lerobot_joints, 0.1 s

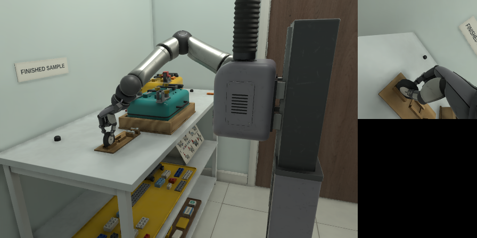R joints 118 22 56 109 -113 -59 95, 508 19 818, 0 0 -100, 100 2 0, 4, tips 13 27 104, 14 50 106, 5 37 55, -8 34 49. Torso joints 637. Base. Camera -35 753 1153, 33 -89 -31, -94 -34 -1
{"j1.pos": 118.0, "j2.pos": 21.8, "j3.pos": 56.4, "j4.pos": 109.0, "j5.pos": -112.9, "j6.pos": -58.5, "j7.pos": 95.3, "grip.pos": 5, "thumb_x.pos": 13.1, "thumb_y.pos": 27.1, "thumb_z.pos": 104.1, "index_x.pos": 14.0, "index_y.pos": 50.1, "index_z.pos": 105.6, "middle_x.pos": 5.5, "middle_y.pos": 37.0, "middle_z.pos": 54.7, "ring_x.pos": -8.5, "ring_y.pos": 34.4, "ring_z.pos": 48.8, "t1.pos": 637.0, "forward.pos": 0.0, "left.pos": 0.0, "turn_left.pos": 0.0}

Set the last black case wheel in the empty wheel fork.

{"j1.pos": 118.8, "j2.pos": 21.9, "j3.pos": 56.8, "j4.pos": 109.0, "j5.pos": -111.8, "j6.pos": -58.8, "j7.pos": 94.5, "grip.pos": 0, "thumb_x.pos": 15.0, "thumb_y.pos": 43.1, "thumb_z.pos": 98.2, "index_x.pos": 16.2, "index_y.pos": 33.1, "index_z.pos": 98.6, "middle_x.pos": 5.4, "middle_y.pos": 37.5, "middle_z.pos": 53.3, "ring_x.pos": -8.4, "ring_y.pos": 35.2, "ring_z.pos": 47.9, "t1.pos": 637.1, "forward.pos": 0.1, "left.pos": -0.1, "turn_left.pos": 0.0}
